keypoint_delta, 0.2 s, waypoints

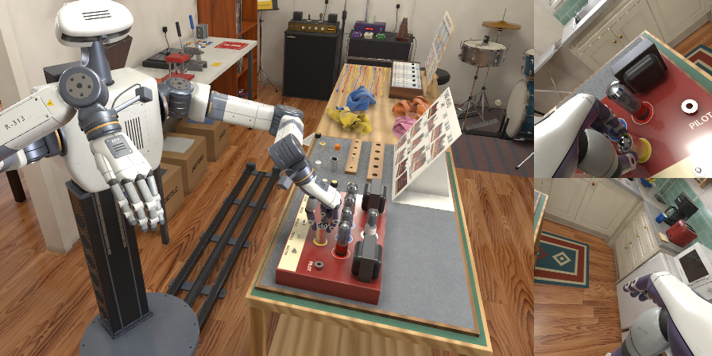R -225 452 650, 0 100 0, 70 0 -71, 96, tips 15 -12 123, 21 106 124, 4 106 125, -13 107 122, -28 104 102. L 155 679 893, 1 100 -1, -96 1 26, 13, tips 16 -27 124, 15 -63 126, 7 -45 63, -10 -43 56, -22 -42 51. Base. Camera 788, 1 51 86, 100 -2 0

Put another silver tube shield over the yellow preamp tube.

L500503500512500497488500503t501489498i502511497m500500500r500501500l500500500 B500500500
